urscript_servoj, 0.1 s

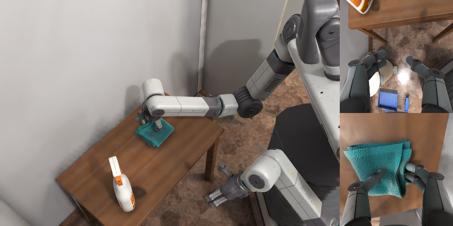R joints 48 -1 -10 92 -4 -104 58, 702 -270 485, 12 -8 -99, 64 -75 14, 42, tips 0 -31 145, 12 28 147, -12 28 147. L joints 17 22 -44 144 -7 -93 86, 494 104 570, 46 -18 -87, -72 -65 -25, 42, tips 0 30 145, 12 -29 147, -12 -29 147. Torso joints 17. Camera 646 531 1567, -2 -62 -78, -100 8 -3
servoj([0.8334, -0.0125, -0.1678, 1.6087, -0.0648, -1.8192, 1.0053]) # right
rq_move(169) # right
set_thumb([0.000, -0.031, 0.145]) # right
set_index([0.012, 0.028, 0.147]) # right
set_middle([-0.012, 0.028, 0.147]) # right
servoj([0.2994, 0.3853, -0.7736, 2.5112, -0.1287, -1.6211, 1.5091]) # left
rq_move(170) # left
set_thumb([0.000, 0.030, 0.145]) # left
set_index([0.012, -0.029, 0.147]) # left
set_middle([-0.012, -0.029, 0.147]) # left
set_torso([0.017])

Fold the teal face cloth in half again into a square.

servoj([0.8441, -0.0091, -0.1613, 1.5964, -0.0530, -1.8217, 1.0009]) # right
rq_move(141) # right
set_thumb([0.000, -0.040, 0.145]) # right
set_index([0.012, 0.034, 0.147]) # right
set_middle([-0.012, 0.033, 0.147]) # right
rq_move(171) # left
set_middle([-0.012, -0.029, 0.146]) # left
